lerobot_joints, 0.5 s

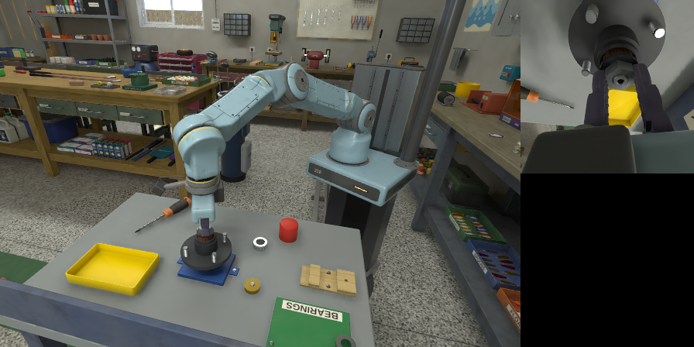R joints 6 65 26 46 -50 86 -159, 759 39 123, 1 0 -100, 54 84 1, 24. Torso joints 578. Camera 1024 470 505, -63 -63 -46, -72 70 3
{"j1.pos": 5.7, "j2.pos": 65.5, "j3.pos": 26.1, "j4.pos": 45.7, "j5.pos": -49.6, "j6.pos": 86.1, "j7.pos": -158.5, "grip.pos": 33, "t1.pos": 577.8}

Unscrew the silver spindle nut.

{"j1.pos": 4.8, "j2.pos": 63.1, "j3.pos": 21.5, "j4.pos": 49.5, "j5.pos": -44.2, "j6.pos": 82.3, "j7.pos": -143.3, "grip.pos": 51, "t1.pos": 576.7}
